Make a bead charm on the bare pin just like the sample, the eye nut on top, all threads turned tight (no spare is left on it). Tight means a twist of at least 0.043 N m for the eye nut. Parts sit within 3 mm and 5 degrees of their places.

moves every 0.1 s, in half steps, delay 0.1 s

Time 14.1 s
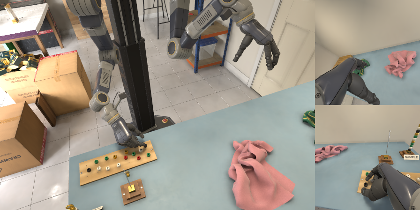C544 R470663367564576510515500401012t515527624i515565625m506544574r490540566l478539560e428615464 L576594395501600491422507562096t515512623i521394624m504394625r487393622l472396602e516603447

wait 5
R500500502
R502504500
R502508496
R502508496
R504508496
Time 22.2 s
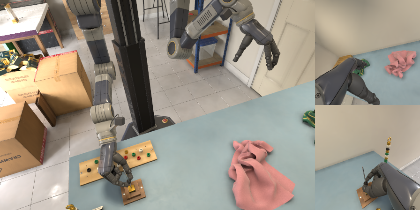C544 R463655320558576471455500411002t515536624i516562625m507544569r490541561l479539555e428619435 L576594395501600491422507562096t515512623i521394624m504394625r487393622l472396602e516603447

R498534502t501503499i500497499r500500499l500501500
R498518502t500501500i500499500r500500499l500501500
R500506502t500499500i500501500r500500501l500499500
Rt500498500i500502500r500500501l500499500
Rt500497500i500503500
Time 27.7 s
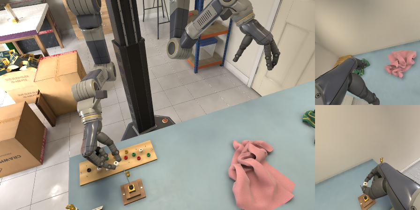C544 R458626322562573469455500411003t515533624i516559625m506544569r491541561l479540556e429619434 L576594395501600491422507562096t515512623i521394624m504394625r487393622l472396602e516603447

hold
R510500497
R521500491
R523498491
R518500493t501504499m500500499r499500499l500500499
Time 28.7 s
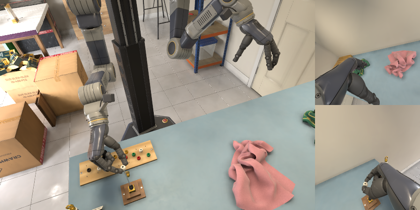C544 R463628319562573469455500411003t516533624i516559625m506544568r490541560l478540555e429619432 L576594395501600491422507562096t515512623i521394624m504394625r487393622l472396602e516603447

R498512502
R500522504
R500536504
R500560502
R500578502
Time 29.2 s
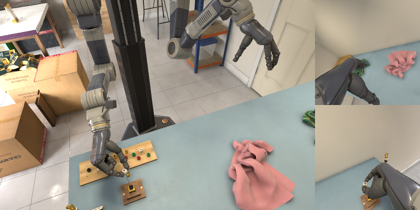C544 R463635319562573469455500411003t516533624i516559625m506544568r490541560l478540555e429619434 L576594395501600491422507562096t515512623i521394624m504394625r487393622l472396602e516603447

R500588502
R500586502500500500500
R500568502
R500546504t501503499i500497499
R500524504t500501500i500499500
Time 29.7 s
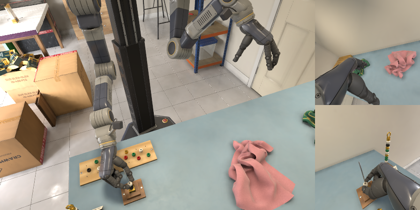C544 R463657319562573470456500410003t516533624i516559625m506544568r490541560l478540555e428619436 L576594395501600491422507562096t515512623i521394624m504394625r487393622l472396602e516603447

R500508502t500499500i500501500
R500500502t500498500i500502500
Rt500497500i500504500
Rt500496500i500505500
Ri500505500m500500502r500500502l500500501
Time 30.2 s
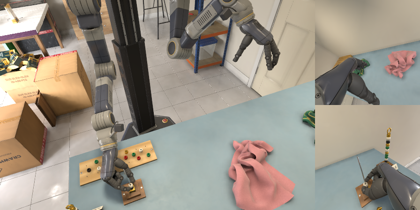C544 R463659319562573469455500411007t516530624i516562626m506544568r490541560l478540555e428619436 L576594395501600491422507562096t515512623i521394624m504394625r487393622l472396602e516603447

Ri499503500l500500502
R494498504t499499500m500500502
R475494515m500500502r500500502l500500502
R456492532500502500500m500500502r500500502
R445496553500508500500m500500502r500500502l500500502
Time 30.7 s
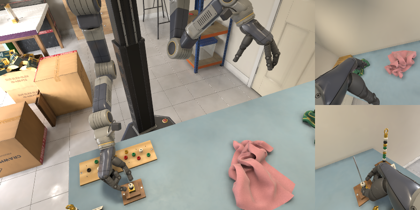C544 R458658322561573469455500411012t515528624i515566626m506544571r490541564l478540557e428619440 L576594395501600491422507562096t515512623i521394624m504394625r487393622l472396602e516603447

R438504573500514500500m500500502r500500502l501500501
R439508585500516500500m500500502e509486589
R441510589500516502500m500500502l501499501
R443512587500516502500
R445512581500516500500
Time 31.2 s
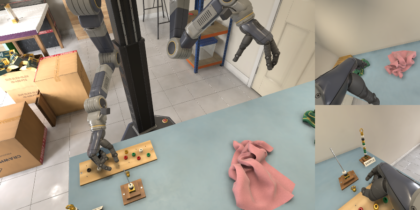C544 R442660342556573461443500418012t515528624i515566626m506543574r490541565l479539559e430616459 L576594395501600491422507562096t515512623i521394624m504394625r487393622l472396602e516603447

R454510567500516500500r500500501
R467508552500514500500
R482504529500508500500
hold
hold
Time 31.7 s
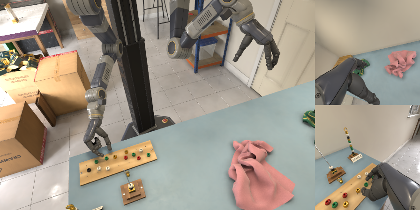C544 R433662355551573455434500425012t515528624i515566626m506543574r490540566l479539560e432610474 L576594395501600491422507562096t515512623i521394624m504394625r487393622l472396602e516603447

hold
hold
R496510492t500501500i500498500
R495522484t500505499i500495499m500500498r500500498l500500499
R495526486t500501500i500499500m499500500r500499500l501500500
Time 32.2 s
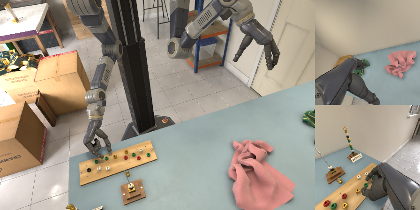C544 R433664354551573455434500425011t515528624i515565626m506543574r490540566l479539560e432611473 L576594395501600491422507562096t515512623i521394624m504394625r487393622l472396602e516603447

R496524496t500503500i500496500m500500501l501500500
R498514500t500503500i500496500r500500501l500500501
R500506502
R500504502t500504500i501495500
Ri501496500
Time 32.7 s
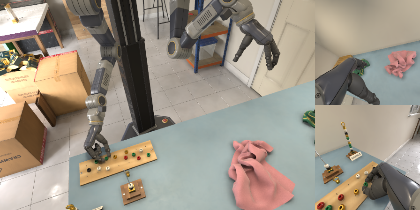C544 R432669352551573455434500424004t515533624i516560625m507543575r490540566l478539560e430612470 L576594395501600491422507562096t515512623i521394624m504394625r487393622l472396602e516603447

Rt500501499i500498499m500500499r500500499l500500499
Rt500503499i500497498m500500497r500500497l501500498
Rt500505499i500495499l501500497
Rm500500497r500500497
Rm500500497r500501497l500501498
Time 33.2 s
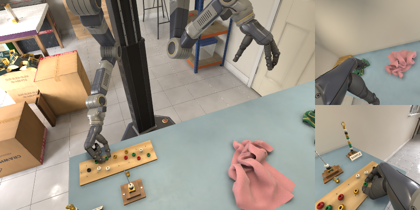C544 R432669352551573455434500424003t515533624i516558626m507544572r490540563l479539557e430612470 L576594395501600491422507562096t515512623i521394624m504394625r487393622l472396602e516603447

hold
hold
R500496502
R500490502
R502474500
R504458498
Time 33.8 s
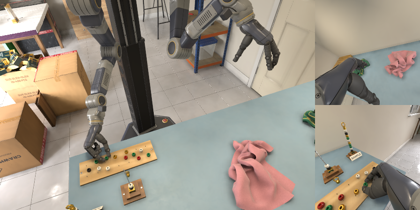C544 R432668352551573455434500424003t515533624i516558626m507544569r490541561l479540556e431612471 L576594395501600491422507562096t515512623i521394624m504394625r487393622l472396602e516603447

R511442489
R521430477
R530426464
R539428456
R541430452
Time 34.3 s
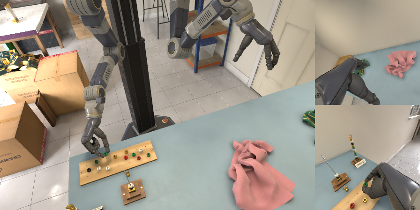C544 R437652347551574455434500424003t515533624i516558626m507544569r490541561l479540556e435613468 L576594395501600491422507562096t515512623i521394624m504394625r487393622l472396602e516603447

R543430452
R543430454
R543432454
R545440452
R545450452
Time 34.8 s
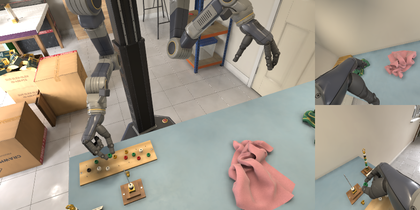C544 R450632332551573455434500425003t515533624i516558626m507544569r490541561l479540556e429619447 L576594395501600491422507562096t515512623i521394624m504394625r487393622l472396602e516603447

R540470458
R534486468
R519494485
hold
hold
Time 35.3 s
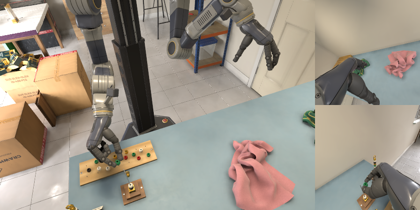C544 R459626323551574456434500424003t515533624i516558626m507544569r490541561l479540556e426619436 L576594395501600491422507562096t515512623i521394624m504394625r487393622l472396602e516603447

hold
R508500492
R517500483
R519500483
R515502487
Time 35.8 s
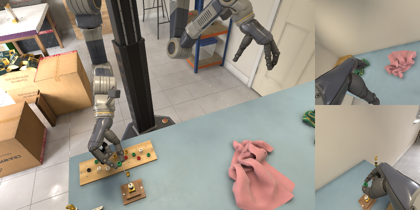C544 R461626321551573456435500424003t515533624i516558626m507544569r490541561l479540556e425619432 L576594395501600491422507562096t515512623i521394624m504394625r487393622l472396602e516603447

R508502494
R504504500
R502504502
R500506502
R500508502
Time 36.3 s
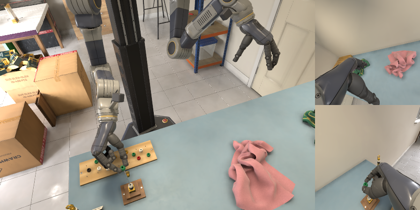C544 R463628319551573456435500424003t515533624i516558626m507544569r490541561l479540556e425619431 L576594395501600491422507562096t515512623i521394624m504394625r487393622l472396602e516603447

R500512502
R500520502
R500532502
R500552502
R500570502
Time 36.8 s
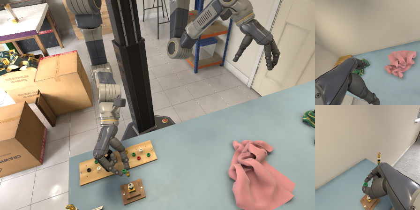C544 R463633319551574456435500424003t515533624i516558626m507544569r490541561l479540556e425619432 L576594395501600491422507562096t515512623i521394624m504394625r487393622l472396602e516603447

R498578502
R498578504
R500560502
R500540502t501503499i500496498m500500499l500500499
R500520502t500501500i500499500
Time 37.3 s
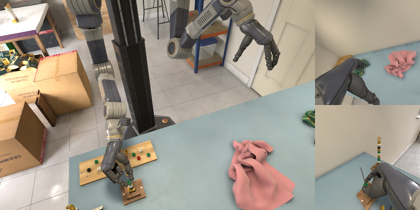C544 R463653319551574456435500424003t515533624i516558626m507544569r490541561l479540556e426619436 L576594395501600491422507562096t515512623i521394624m504394625r487393622l472396602e516603447

R500508504t500499500i500501500m500500501l500500501
Rt500498500i500503500m500500501l500500501
Rt500497500i500503500
Rt500496500i499505500
Rt500495500i499507500m500500502r500500502l501500501
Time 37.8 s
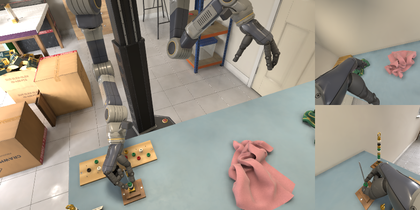C544 R463656319551573455434500424007t515530625i516561626m507544570r490541561l478540556e426619436 L576594395501600491422507562096t515512623i521394624m504394625r487393622l472396602e516603447

Rt500497500r500499503l501499502
Rt500499500i500503500m500500502l501499503
R492496508m499500502r500500502l500500502
R477492521r500500502l500500501
R460494536500502500500m500500502
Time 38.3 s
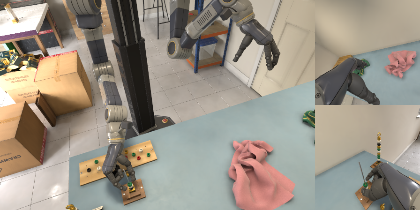C544 R462656319551574456435500424013t515527625i515567626m507544572r490540564l479539559e426619437 L576594395501600491422507562096t515512623i521394624m504394625r487393622l472396602e516603447

R443500549m500500501
R435508556500502500500
R430512560
R428516560500504500500
R426518560e525484558
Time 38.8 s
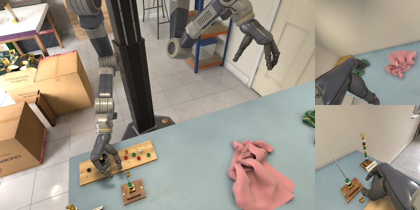C544 R445657334550574455433500426013t515527625i515567626m506544574r490540566l479539559e432617457 L576594395501600491422507562096t515512623i521394624m504394625r487393622l472396602e516603447

R428516560500502500500
R431516558500502500500
R437514552500502500500
R449512543500504500500
R466508530
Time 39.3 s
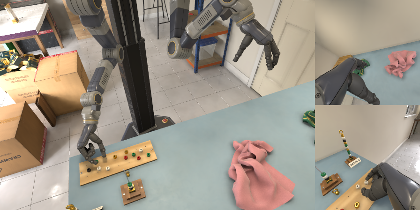C544 R426662349549574453431500428013t515527625i515567626m506544574r490540566l479539559e433612469 L576594395501600491422507562096t515512623i521394624m504394625r487393622l472396602e516603447

R483504515
hold
hold
hold
R498510492t500502500i500498500
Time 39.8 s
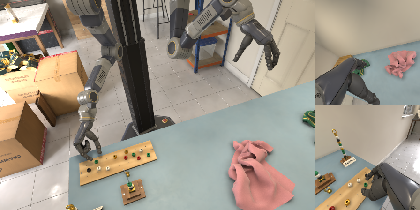C544 R423663352549574453430500428013t515527625i515567626m506544574r490540566l479539559e432612471 L576594395501600491422507562096t515512623i521394624m504394625r487393622l472396602e516603447

R497522484
R497526486
R496524494t500504500i500494500
R498514500t500505500i500493500
R500506502t500505500i500493500
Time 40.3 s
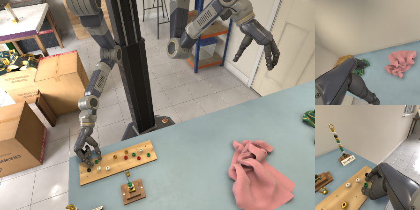C544 R422669349549574453430500428008t515530625i515563626m506544574r490540566l479539559e431614467 L576594395501600491422507562096t515512623i521394624m504394625r487393622l472396602e516603447

Rt500505500i501492500
R500502502t500502499i501496499
Rt500505498i501493497m500500498r500500499l500500499
Ri501494497m500500497r500500497l500500498
Rm500500497l501500497
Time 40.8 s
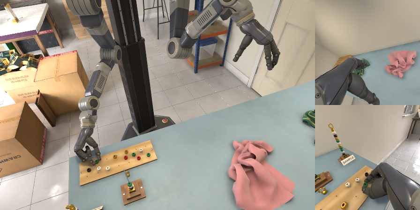C544 R423669349549574453430500428003t515532624i516557626m506544572r490540565l478539558e430614466 L576594395501600491422507562096t515512623i521394624m504394625r487393622l472396602e516603447

Rt500505499m500500497r500500497
hold
Rm500500498r500501498l500501499
hold
R500496502
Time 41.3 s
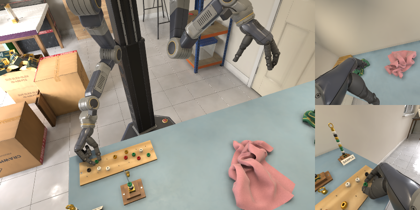C544 R423669349549574453430500428003t515532625i516558626m506544569r490540561l479540556e430614466 L576594395501600491422507562096t515512623i521394624m504394625r487393622l472396602e516603447

R500488502
R500472500
R504454498498500500500
R521438489
R535428478
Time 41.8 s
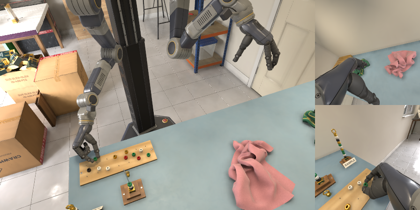C544 R425660348549573453430500428003t515532625i516558626m506544569r490541561l479540556e433613467 L576594395501600491422507562096t515512623i521394624m504394625r487393622l472396602e516603447

R546426467500498500500
R554430461
R558432459
R560432459
R560432461500498500500
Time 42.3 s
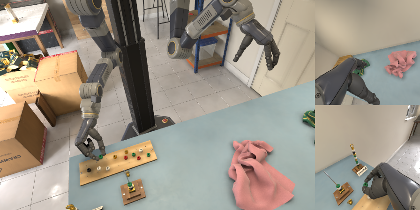C544 R440641337549574453431500428003t515532625i516558626m506544569r490541561l479540556e432617458 L576594395501600491422507562096t515512623i521394624m504394625r487393622l472396602e516603447

R560434461
R560440459498498498500t502505499i501496499m500500499l500500499
R560450459
R552470463500498500500
R542486472
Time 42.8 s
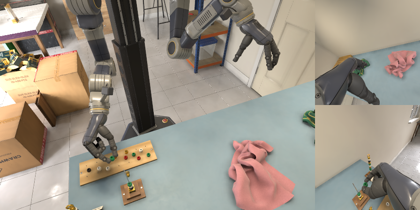C544 R456627325550573454432500427003t516533625i516558626m506544568r490541561l478540555e427619439 L576594395501600491422507562096t515512623i521394624m504394625r487393622l472396602e516603447

R523494485500498500500
hold
hold
R500498504
R502500502
